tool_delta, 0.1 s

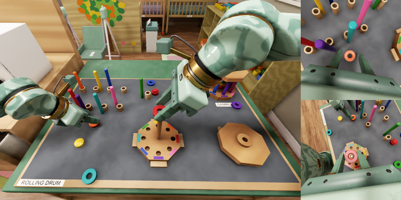R 27 258 211, -50 86 6, 12 -1 99, 39. L -216 386 284, 29 87 40, 80 0 -60, 51. Base. Head 0 46. Camera 442, 0 73 69, 100 0 0

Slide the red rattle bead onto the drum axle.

R497500505500500500462 L500500500 B500500500
